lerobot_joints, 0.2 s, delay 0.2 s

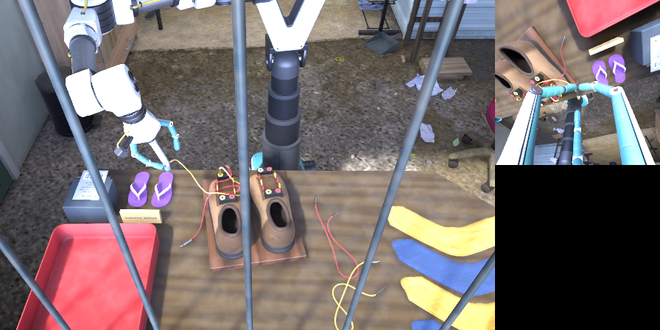R joints 101 71 -102 80 -75 94 -18, 490 -422 1020, -14 19 -97, -89 -46 4, 39, tips 0 -8 199, 8 5 199, -52 30 200. Torso joints 396. Base. Camera 1298 -305 1835, -69 8 -72, 14 99 -2
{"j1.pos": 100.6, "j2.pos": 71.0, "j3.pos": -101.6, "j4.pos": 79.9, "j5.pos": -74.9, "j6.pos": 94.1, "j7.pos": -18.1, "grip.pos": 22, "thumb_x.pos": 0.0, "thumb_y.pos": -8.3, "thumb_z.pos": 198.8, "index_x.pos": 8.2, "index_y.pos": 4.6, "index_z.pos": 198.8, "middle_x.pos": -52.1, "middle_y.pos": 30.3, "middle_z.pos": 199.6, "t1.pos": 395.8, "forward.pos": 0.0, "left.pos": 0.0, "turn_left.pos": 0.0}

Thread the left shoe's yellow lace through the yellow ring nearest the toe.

{"j1.pos": 91.7, "j2.pos": 71.1, "j3.pos": -107.1, "j4.pos": 83.6, "j5.pos": -74.5, "j6.pos": 80.5, "j7.pos": -0.7, "grip.pos": 14, "thumb_x.pos": 0.0, "thumb_y.pos": -1.7, "thumb_z.pos": 195.9, "index_x.pos": 2.6, "index_y.pos": -4.0, "index_z.pos": 195.4, "middle_x.pos": -52.4, "middle_y.pos": 30.4, "middle_z.pos": 199.6, "t1.pos": 396.7, "forward.pos": 0.0, "left.pos": 0.0, "turn_left.pos": 0.0}
